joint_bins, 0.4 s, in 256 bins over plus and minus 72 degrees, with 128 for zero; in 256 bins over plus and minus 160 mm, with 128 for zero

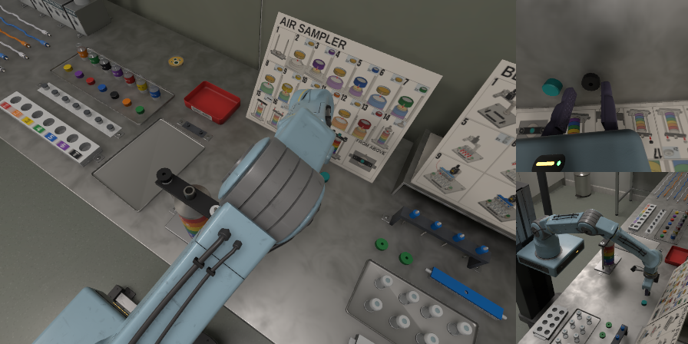R joints 12 60 25 69 -44 66 -11, 708 -2 36, 0 0 -100, -14 99 0, 39. Torso joints 553. Base. Camera 285 -125 664, 45 26 -86, 55 -83 4

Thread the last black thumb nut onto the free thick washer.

128 130 127 128 128 125 129 89 128 128 128 128
